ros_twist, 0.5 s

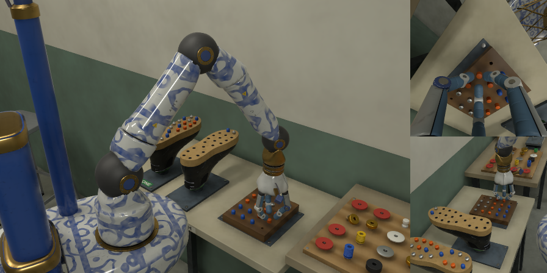R 481 -21 62, -1 0 -100, -61 79 1, 19, tips 0 -18 146, 16 8 147, -15 9 146. Base. Camera -112 -859 862, 37 80 -47, 90 -43 -2

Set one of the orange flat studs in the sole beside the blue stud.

twist: {linear: {x: 0.000, y: 0.001, z: -0.033}, angular: {x: 0.00, y: 0.00, z: 0.00}}
gripper: {position: 0.017}
thumb: {thumb_x: 0.000, thumb_y: 0.004, thumb_z: 0.000}
index: {index_x: -0.004, index_y: -0.001, index_z: 0.001}
middle: {middle_x: 0.002, middle_y: -0.002, middle_z: 0.000}
cmd_vel: {linear: {x: 0.000, y: 0.000}, angular: {z: 0.000}}
